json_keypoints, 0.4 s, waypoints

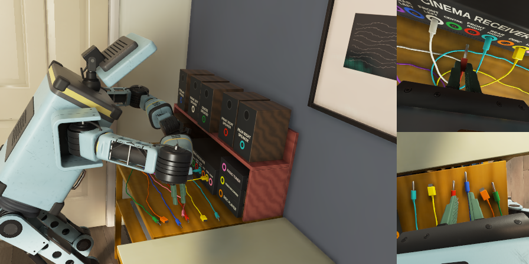R 405 -301 841, 3 -37 -93, -100 -8 -1, 22. L 540 21 837, 37 3 -93, 6 -100 -1, 11. Base. Camera -69 -1401 1537, 41 85 -33, 91 -40 9
{"right": {"points": [401.4, -257.1, 952.6, 426.5, -299.4, 841.2, 384.5, -302.6, 840.9]}, "left": {"points": [496.0, 17.3, 948.7, 541.1, 5.3, 837.0, 539.2, 36.4, 837.3]}, "base": [0.0, 0.0, 0.000]}

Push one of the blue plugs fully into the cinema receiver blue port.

{"right": {"points": [395.3, -276.2, 931.1, 417.2, -320.2, 819.7, 375.0, -320.4, 819.4]}, "left": {"points": [515.4, 19.3, 930.8, 559.8, 9.3, 819.4, 559.8, 29.3, 819.3]}, "base": [0.2, 0.1, 0.000]}
